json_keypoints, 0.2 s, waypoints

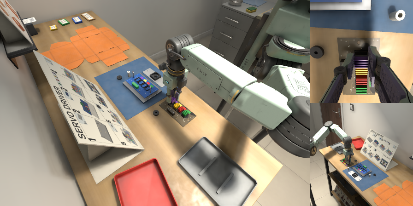R 539 -209 45, 0 0 -100, -100 -7 0, 24. Base. Camera 870 101 564, -38 -50 -78, -80 60 1
{"arm": {"points": [538.6, -208.9, 164.9, 560.4, -207.6, 44.9, 517.0, -210.9, 44.9]}, "base": [0.0, 0.0, 0.000]}

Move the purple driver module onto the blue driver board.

{"arm": {"points": [541.1, -219.3, 195.9, 560.0, -218.2, 75.9, 522.2, -221.0, 75.9]}}
